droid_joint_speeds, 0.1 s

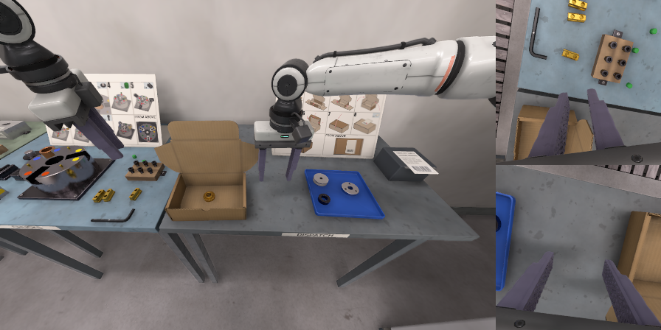R joints 113 28 -111 94 110 -79 64, 475 -117 104, 0 0 -100, 6 100 0, 69. L joints 123 51 -110 93 105 -88 -35, 514 295 199, 17 -1 -99, 95 28 16, 26. Torso joints 342. Base. Head -5 43. Camera 152 -8 457, 73 -7 -68, -9 -100 0

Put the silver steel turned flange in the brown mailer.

[0.07, 0.69, -0.13, 0.18, -0.13, -0.09, -0.49, 0.46, 0.00, 0.00, 0.00, 0.01, 0.00, 0.01, 0.00, 0.80, 0.003, 0.000, 0.000, 0.00, 0.00, 0.00]
